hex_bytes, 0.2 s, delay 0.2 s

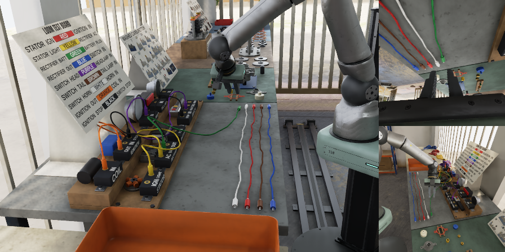R 136 420 1322, 23 80 56, -92 0 39, 20. Base. Camera 527, -2 39 92, 100 5 0

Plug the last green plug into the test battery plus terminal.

8607ED92679874F79FD13800800800
